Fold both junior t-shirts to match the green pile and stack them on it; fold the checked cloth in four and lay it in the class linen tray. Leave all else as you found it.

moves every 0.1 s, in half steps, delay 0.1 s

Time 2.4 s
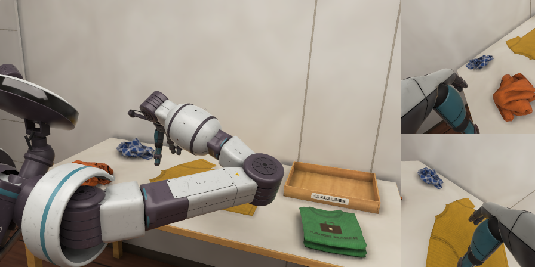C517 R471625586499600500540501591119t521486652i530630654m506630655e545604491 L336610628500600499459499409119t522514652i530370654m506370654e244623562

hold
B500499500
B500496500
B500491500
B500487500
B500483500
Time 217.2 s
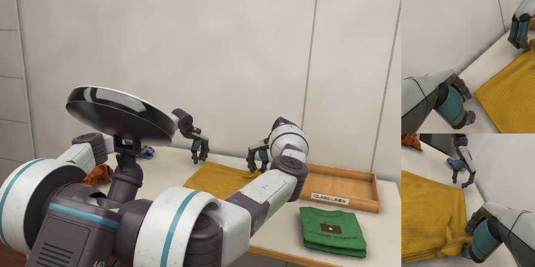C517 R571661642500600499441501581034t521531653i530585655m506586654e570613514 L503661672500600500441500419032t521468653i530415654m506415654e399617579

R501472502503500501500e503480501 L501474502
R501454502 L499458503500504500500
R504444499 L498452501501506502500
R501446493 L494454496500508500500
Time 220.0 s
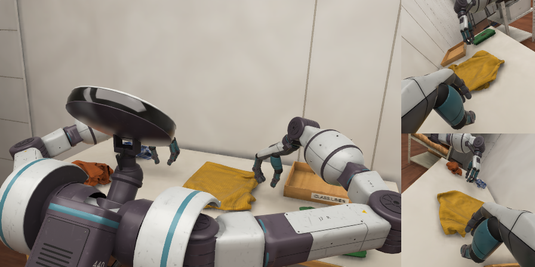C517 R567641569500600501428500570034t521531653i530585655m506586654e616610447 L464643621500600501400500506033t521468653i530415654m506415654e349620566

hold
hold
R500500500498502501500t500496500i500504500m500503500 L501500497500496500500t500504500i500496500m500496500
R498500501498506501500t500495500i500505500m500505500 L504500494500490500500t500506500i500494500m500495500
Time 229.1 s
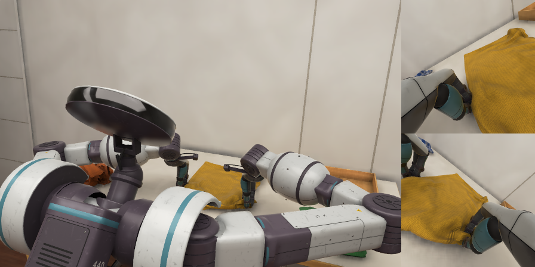C517 R550664570500600501516499599000t523547654i531569655m506563655e615612450 L485665602501600500486501401000t518449652i532437655m506439653e365624573

R501508502m501492496
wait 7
R501506502
hold
R501508502
hold
hold
hold
hold
L491506504
L483506505
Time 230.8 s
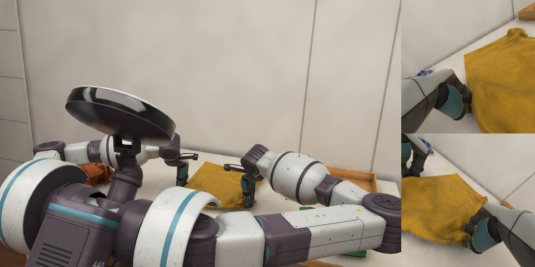C517 R550664570500600501516499599000t523547654i531568655m506563655e615612450 L484665602501600500486501401000t518449652i532437655m506439653e365624572

L478508504
L478508504
L479506506
L479508506
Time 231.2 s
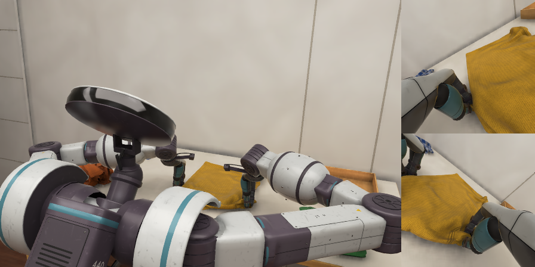C517 R550664570500600501516499599000t523547654i531568655m506563655e615612450 L481665603501600501486501401000t518449652i532437655m506439653e361624571

L479508506
L480508504
L480508504
L479508506
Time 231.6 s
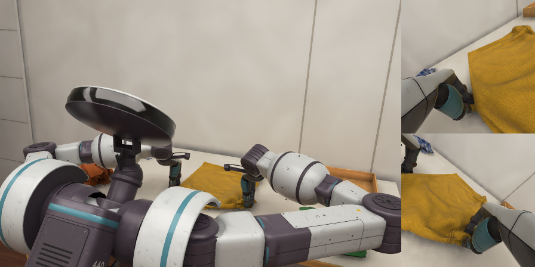C517 R550664570500600501516499599000t523547654i531568655m506563655e615612450 L476665604501600501486501401000t518449652i532437655m506439653e357624570

L479508506
L478508504
L478508504
L478508504
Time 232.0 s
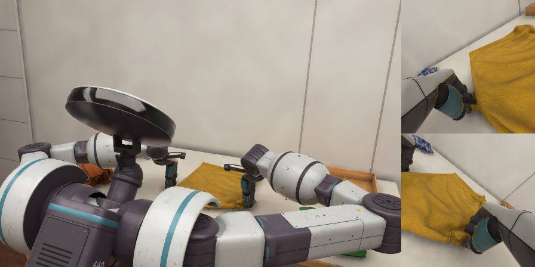C517 R550664570500600501516499599000t523547654i531568655m506563655e615612450 L472665605501600501486501401000t518449652i532437655m506439653e353624568

L478508504
L479508506
L479508506
L479508506
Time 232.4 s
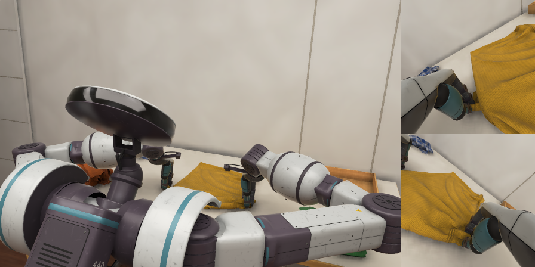C517 R550664570500600501516499599000t523547654i531568655m506563655e615612450 L468665605501600501486501401000t518449652i532437655m506439653e349624566

L479506506
L479506506
L486508503
hold
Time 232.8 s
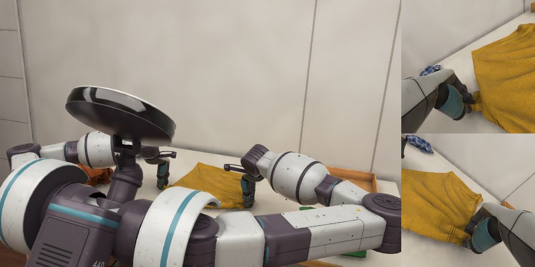C517 R550664570500600501516499599000t523547654i531568655m506563655e615612450 L464665606501600500486501401000t518449652i532437655m506439653e345624564

hold
hold
L496506501
L491508504
L484508504
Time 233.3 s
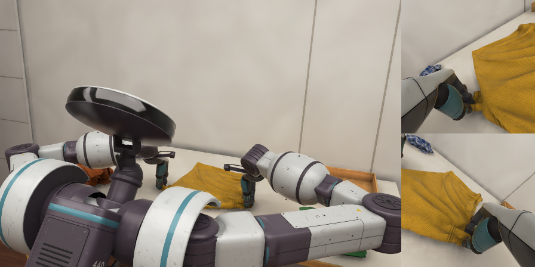C517 R550664570500600501516499599000t523547654i531568655m506563655e615612450 L463665606501600500486501401000t518449652i532437655m506439653e345624563

L478506504
L478508504
L479508506
L479508506
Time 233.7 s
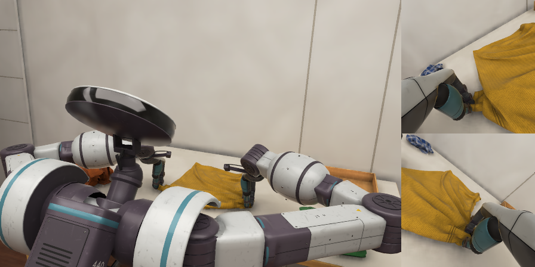C517 R550664570500600501516499599000t523547654i531568655m506563655e615612450 L459665607501600501486501401000t518449652i532437655m506439653e341624562

L478508504
L478508504
L478508504
L479508506
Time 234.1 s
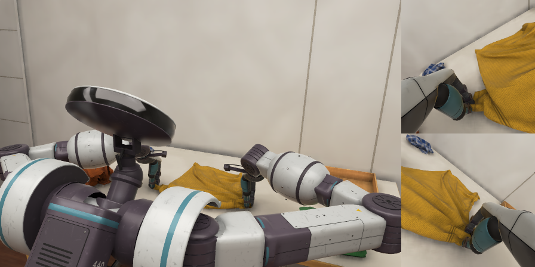C517 R550664570500600501516499599000t523547654i531568655m506563655e615612450 L454665608501600501486501401000t518449652i532437655m506439653e337623559

L479508506
L479506506
L478506504
L478506504
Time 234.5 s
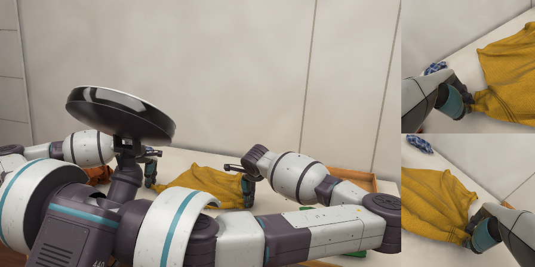C517 R550664570500600501516499599000t523547654i531568655m506563655e615612450 L450665609501600500486501401000t518449652i532437655m506439653e334623557

L479508506
L479508506
L479506506
L479508506
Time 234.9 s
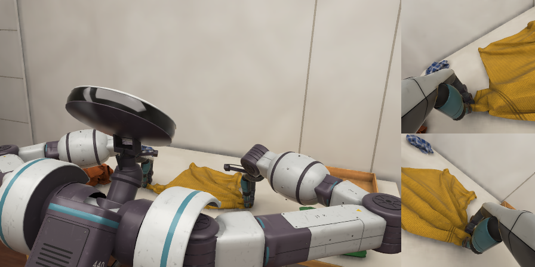C517 R550664570499600501516499599000t523547654i531568655m506563655e615612450 L446665610501600500486501401000t518449652i532437655m506439653e330622554

L478508504
L478508504
L484508504
hold
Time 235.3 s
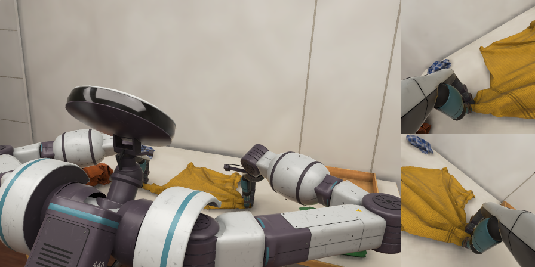C517 R550664570499600501516499599000t523547654i531568655m506563655e615612450 L442665610501600501486501401000t518449652i532437655m506439653e327622552

hold
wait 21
L499504503499502503500t505485494i497512495m500501499
L501502502499506503500t504501499i498496500m499491501
L501498502498506501500t504518501i498480500m499474504
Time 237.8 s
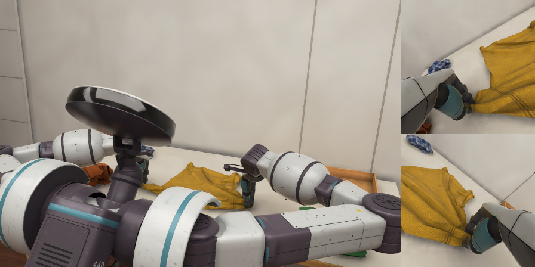C517 R550664570500600501516499599000t523547654i531568655m506563655e615612450 L442665610500600500485500401000t518449652i532437655m506439653e327622551

L500496500498506501500t504522502i499476500m500478503
L500494500500506500500t502522501i499477499m500485500
L503494501501506502500t500511500i499489499m500493498
Lt500504500i499497500
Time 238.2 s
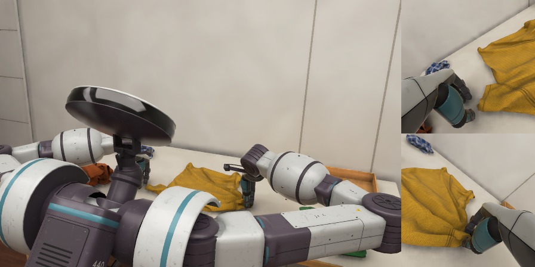C517 R550664570500600501516499599000t523547654i531568654m506563655e615612450 L442664610500600500480500402033t521469654i530415655m506416655e326621551

Lm500497500
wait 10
L501502502
hold
hold
hold
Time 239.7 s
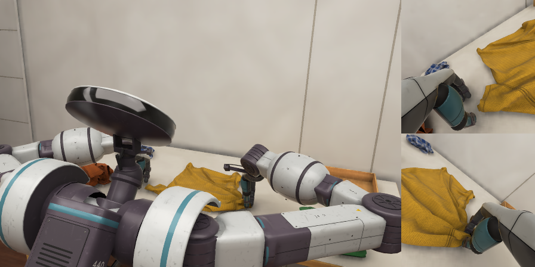C517 R550664570500600501516499599000t523547654i531568654m506563655e615612450 L442664611499600500479500402041t522473654i530412655m506412654e326621551

L502490499499506498500
L502480499499512498500
L504476499500516500500
L506480498500518500500
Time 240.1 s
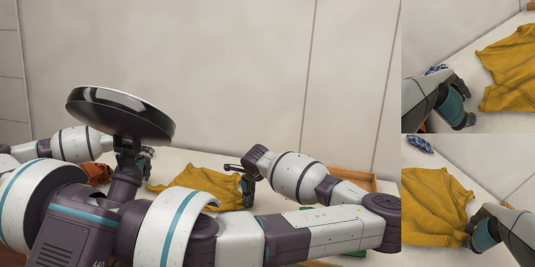C517 R550664570500600501516499599000t523547654i531568654m506563655e615612450 L442661610500600500473500404041t522473654i530412655m506412654e325621551

L507488497499520498500
L509494494499522498500
L511498491500524500500
L513502490500524500500
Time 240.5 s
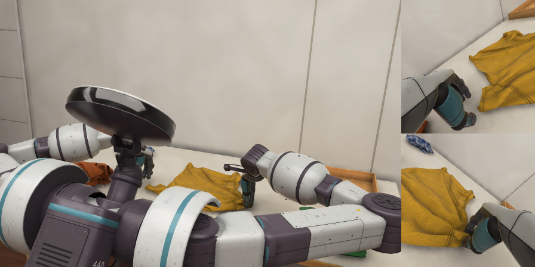C517 R550664570500600501516499599000t523547654i531568654m506563655e615612450 L444659609500600500458500409041t522473654i529412655m506412654e324620550

L514506492500522500500e494494496
L512508493499520498500
L507504495499512498500
hold
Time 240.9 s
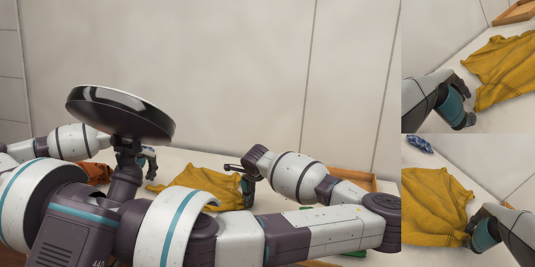C517 R550664570500600501516499599000t523547654i531568654m506563655e615612450 L447659607500600500444500417041t522473654i530412655m506412654e323619549

hold
hold
L507502497
L514504492
L519504488
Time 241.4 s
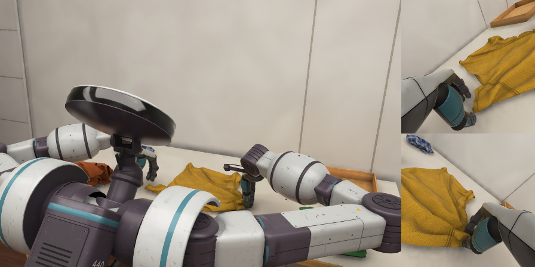C517 R550664570500600501516499599000t523547654i531568654m506563655e615612450 L447660606500600500444500417041t522473654i530412655m506412654e323619549

L519504488
L518504491
L514506492
L509504494
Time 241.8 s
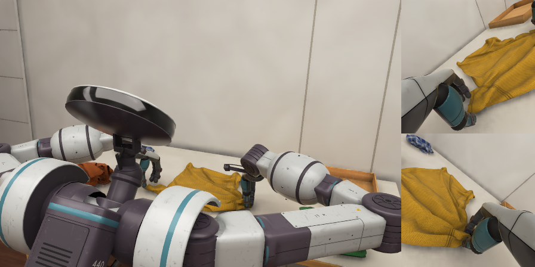C517 R550664570500600501516499599000t523547654i531568654m506563655e615612450 L451660604500600500444500417041t522473654i530412655m506412654e326620551

hold
hold
hold
L501506502
L501516502
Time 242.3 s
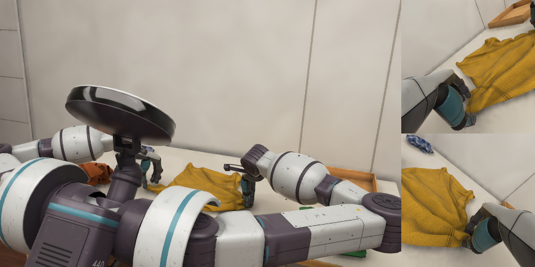C517 R550664570500600501516499599000t523547654i531568654m506563655e615612450 L452661603500600500444500417041t522473654i530412655m506412654e326621551

L502522499
L500524500
L501520502
L501514502
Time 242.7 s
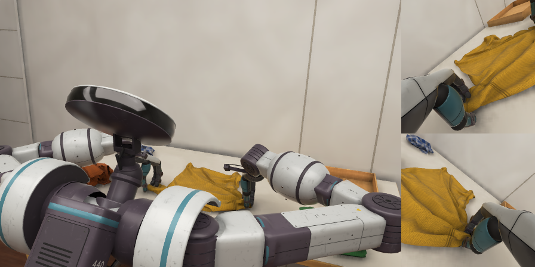C517 R550664570500600501516499599000t523547654i531568654m506563655e615612450 L452665603500600500444500417041t522473654i530412655m506412654e326622551

L500510500
Lt500499500
L500508500i501499500
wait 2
Lt500495500i500504500m500503500
Lt500494500i500505500m500505500
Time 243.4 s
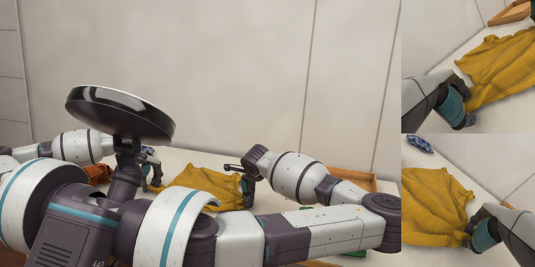C517 R550664570500600501516499599000t523547654i531568654m506563655e615612450 L452665603501600500444500417040t521472654i530412655m506412654e326622551

hold
L501508502t500494499i500505500m500505500
L501506502t500494499i500505500m500505500
Li500505500m500505500
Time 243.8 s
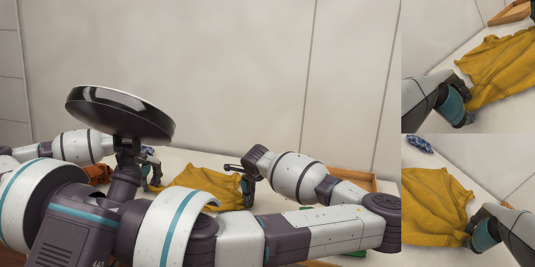C517 R550664570500600501516499599000t523547654i531568654m506563655e615612450 L452665603501600500444500417029t521467653i530417655m506418654e326622551

Lt500497500i500505500m500505500
L500508500t500497500i500505500m500505500
L500508500499500503500i500505500m500505500
Lt500497500i500506500m500505500
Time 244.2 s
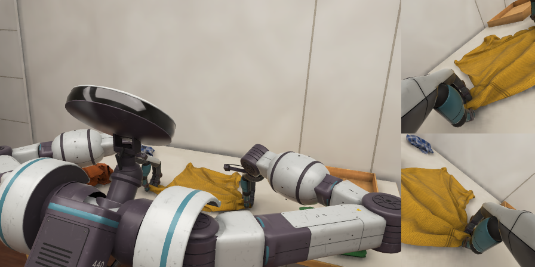C517 R550664570500600501516499599000t523547654i531568654m506563655e615612450 L452665604501600500444501417019t522462653i530422655m506424654e326622551

Lt500496500i500506500m500505500
Li500506500m500505500
Lt500496500i500506500m500505500
L500506500t500496500i500506499m500505500
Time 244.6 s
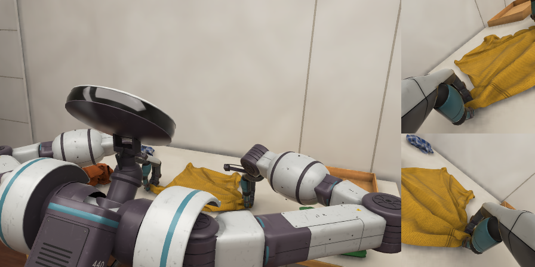C517 R550664570500600501516499599000t523547654i531568654m506563655e615612450 L452665604500600500444500417009t522459653i530428655m506430655e326622551

Lt500496500i500507499m500505500
L500508500t500496500i500507500m500505500
Lt500495500i500504500m500506500
Lt500493499i500500499
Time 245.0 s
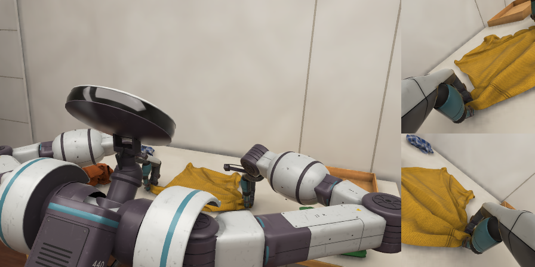C517 R550664570500600501516499599000t523547654i531568654m506563655e615612450 L452665603500600500444500417002t522457654i530434656m506435655e326622551

Lt500489497i499509497m501504498
Lt501480494i499515495m501507496
Lt502474491i499520493m501509495
hold
